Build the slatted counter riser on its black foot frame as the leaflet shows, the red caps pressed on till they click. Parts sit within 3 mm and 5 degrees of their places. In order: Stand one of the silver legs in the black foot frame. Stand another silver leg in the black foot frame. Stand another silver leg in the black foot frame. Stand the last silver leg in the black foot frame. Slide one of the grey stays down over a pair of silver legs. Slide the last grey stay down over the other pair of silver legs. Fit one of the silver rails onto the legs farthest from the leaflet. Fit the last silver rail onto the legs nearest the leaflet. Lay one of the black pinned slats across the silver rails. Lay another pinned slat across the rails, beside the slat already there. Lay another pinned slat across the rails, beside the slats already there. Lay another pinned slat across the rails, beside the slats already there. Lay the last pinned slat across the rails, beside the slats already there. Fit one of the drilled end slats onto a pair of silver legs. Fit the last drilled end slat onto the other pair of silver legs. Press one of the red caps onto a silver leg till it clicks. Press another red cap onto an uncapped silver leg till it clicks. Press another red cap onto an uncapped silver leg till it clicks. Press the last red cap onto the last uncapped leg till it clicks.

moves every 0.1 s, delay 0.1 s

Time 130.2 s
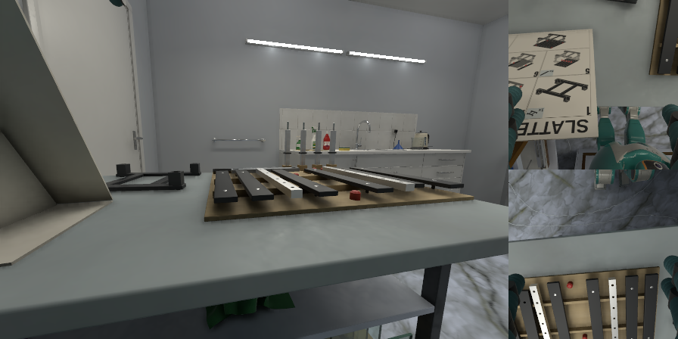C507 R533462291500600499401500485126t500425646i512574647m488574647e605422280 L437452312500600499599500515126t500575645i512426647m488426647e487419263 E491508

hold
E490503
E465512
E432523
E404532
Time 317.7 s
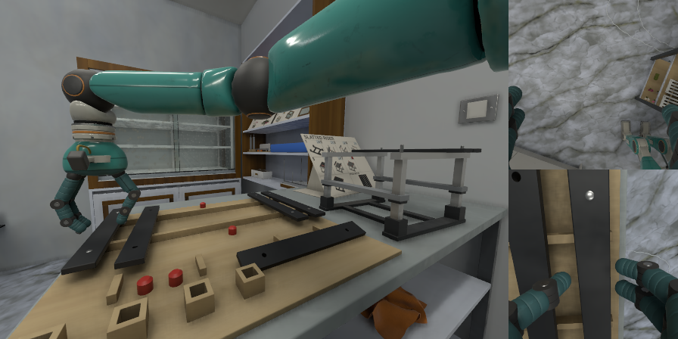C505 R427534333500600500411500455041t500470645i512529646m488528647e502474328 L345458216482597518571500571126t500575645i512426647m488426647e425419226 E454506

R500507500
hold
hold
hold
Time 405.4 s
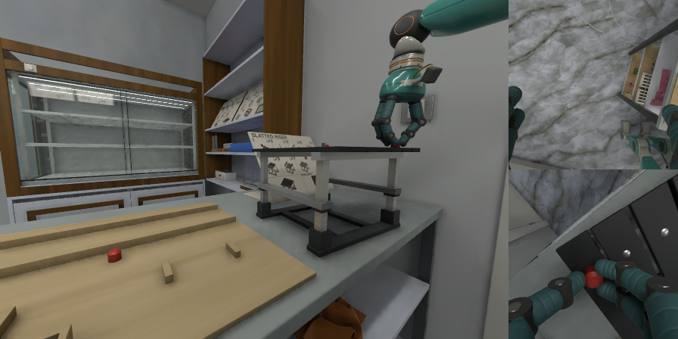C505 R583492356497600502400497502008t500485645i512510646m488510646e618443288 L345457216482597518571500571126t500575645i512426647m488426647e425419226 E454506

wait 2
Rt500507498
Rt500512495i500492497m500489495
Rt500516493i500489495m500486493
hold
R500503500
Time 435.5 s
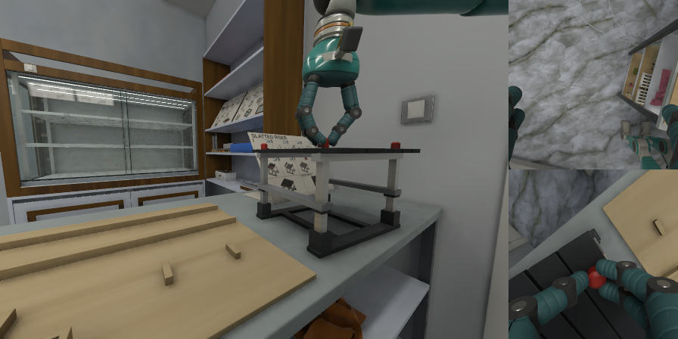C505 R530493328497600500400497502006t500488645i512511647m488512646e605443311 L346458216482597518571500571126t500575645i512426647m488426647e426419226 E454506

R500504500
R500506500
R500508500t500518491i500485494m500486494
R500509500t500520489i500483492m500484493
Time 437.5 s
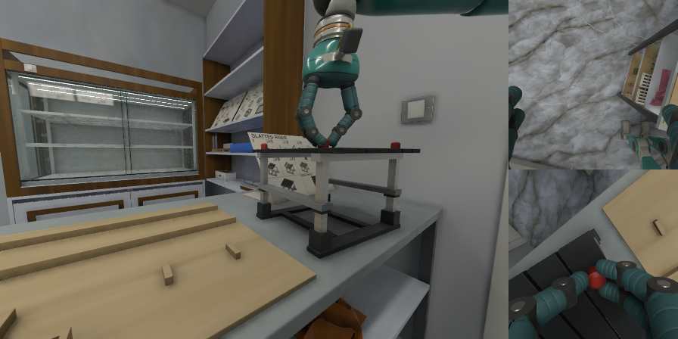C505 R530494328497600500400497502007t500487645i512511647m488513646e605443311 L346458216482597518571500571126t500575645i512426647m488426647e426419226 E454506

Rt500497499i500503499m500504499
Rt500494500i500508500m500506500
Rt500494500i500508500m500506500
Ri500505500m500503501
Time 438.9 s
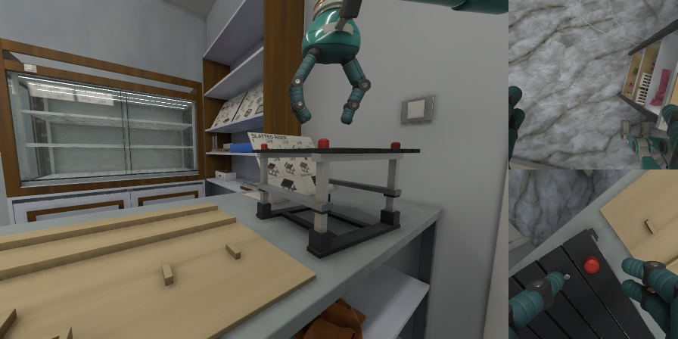C505 R529482327497600500400497502056t500463646i512536647m488536647e602443314 L346458216482597518571500571126t500575645i512426647m488426647e426419226 E454506

R471487476
R469491474
R468492474e453502527
R469492474500500500500e452499522
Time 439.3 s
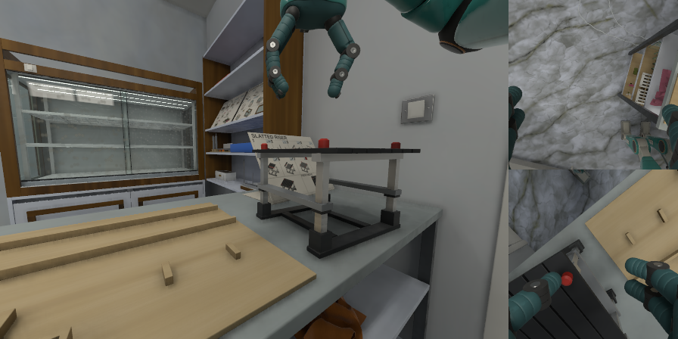C505 R517475317497600500400497502060t500461646i512538647m488538647e587447327 L345458216482597518571500571126t500575645i512426647m488426647e426419226 E454506

R470492474e451497517
R471493476e458493511
R477495482e469490504
R485496487e481492501
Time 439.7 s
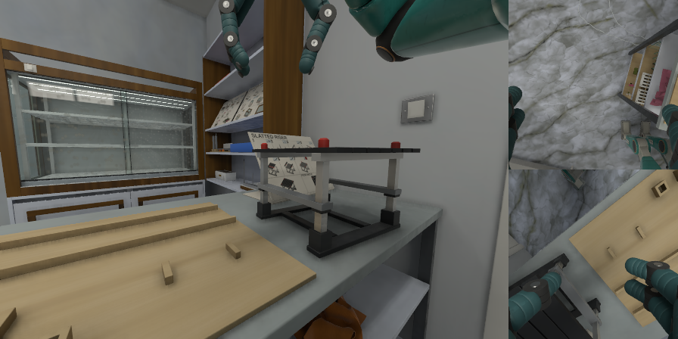C505 R504472306497600500400497502060t500461646i512538647m488538647e566445335 L346458216482597518571500571126t500575645i512426647m488426647e426419226 E454506

R493499493e489498501
Re498499500
R500500500500500500500
hold
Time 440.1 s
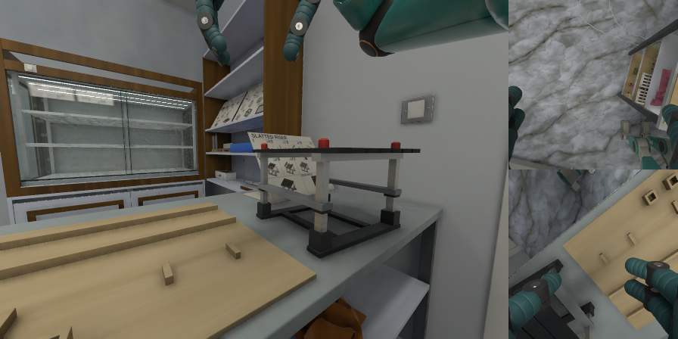C505 R499471302497600500400497503060t500461646i512538647m488538647e561443336 L346458216482597518571500571126t500575645i512426647m488426647e426419226 E454506

hold
hold
hold
hold
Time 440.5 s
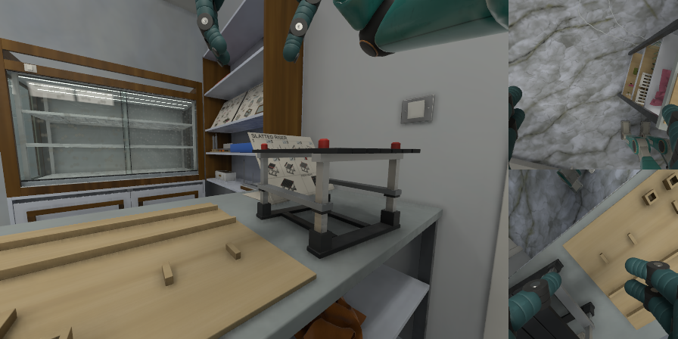C505 R499471302497600500400497503060t500461646i512538647m488538647e561443336 L345458216482597518571500571126t500575645i512426647m488426647e426419226 E454506

hold
hold
hold
hold
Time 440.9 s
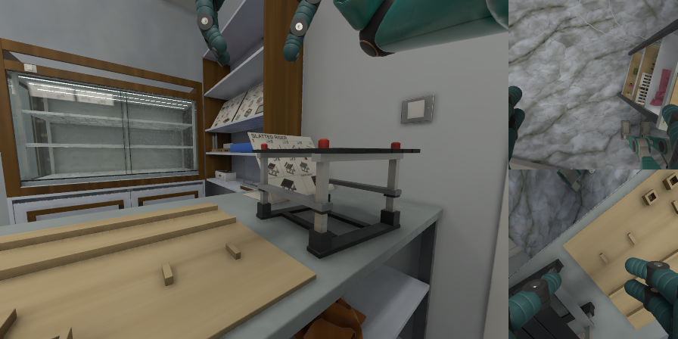C505 R499471302497600500400497503060t500461646i512538647m488538647e561443336 L346458216482597518571500571126t500575645i512426647m488426647e426419226 E454506

done
